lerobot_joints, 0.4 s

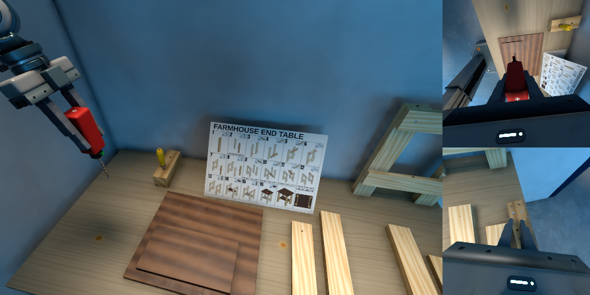R joints 67 73 -107 68 -101 23 32, 590 -753 98, 46 -19 -87, -38 -93 0, 19. L joints 107 76 -85 112 117 -97 -48, 469 393 510, 0 -31 -95, 100 0 0, 42. Torso joints 805. Base. Head 11 40. Camera 138 16 819, 75 15 -65, 19 -98 0
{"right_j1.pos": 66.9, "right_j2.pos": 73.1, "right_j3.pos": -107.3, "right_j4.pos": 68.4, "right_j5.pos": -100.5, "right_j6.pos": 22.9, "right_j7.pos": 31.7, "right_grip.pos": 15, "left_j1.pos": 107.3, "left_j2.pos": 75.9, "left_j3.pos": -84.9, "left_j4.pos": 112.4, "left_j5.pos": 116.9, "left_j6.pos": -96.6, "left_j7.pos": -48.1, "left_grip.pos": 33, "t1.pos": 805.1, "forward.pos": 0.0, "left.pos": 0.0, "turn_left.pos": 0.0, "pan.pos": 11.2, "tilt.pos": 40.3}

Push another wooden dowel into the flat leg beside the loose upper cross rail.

{"right_j1.pos": 62.7, "right_j2.pos": 67.7, "right_j3.pos": -105.7, "right_j4.pos": 59.0, "right_j5.pos": -90.2, "right_j6.pos": 20.5, "right_j7.pos": 22.0, "right_grip.pos": 15, "left_j1.pos": 107.4, "left_j2.pos": 75.9, "left_j3.pos": -84.9, "left_j4.pos": 112.4, "left_j5.pos": 117.0, "left_j6.pos": -96.7, "left_j7.pos": -48.0, "left_grip.pos": 25, "t1.pos": 805.2, "forward.pos": 0.2, "left.pos": -0.2, "turn_left.pos": 0.0, "pan.pos": 11.2, "tilt.pos": 40.5}
